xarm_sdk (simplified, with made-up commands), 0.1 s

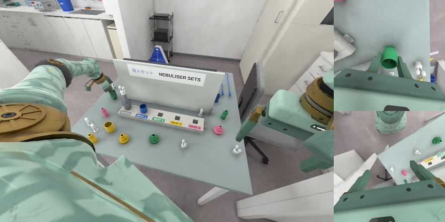R 344 -48 330, 0 0 -100, -12 99 0, 110. L 392 717 44, 26 -6 -96, 25 97 1, 41. Base. Head 39 48. Camera 119 50 576, 52 42 -74, 63 -78 0
right.set_servo_cartesian([343.9, -47.5, 330.3, 179.9, 0.1, -173.3])
right.set_gripper_position(850)
left.set_servo_cartesian([391.5, 717.5, 44.3, 179.6, 15.6, 165.3])
left.set_gripper_position(319)
base.move(0.0, 0.0, 0.0)
head.move(38.8, 48.0)

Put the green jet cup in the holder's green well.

left.set_servo_cartesian([387.9, 713.2, 63.7, 179.6, 15.6, 165.3])
left.set_gripper_position(281)
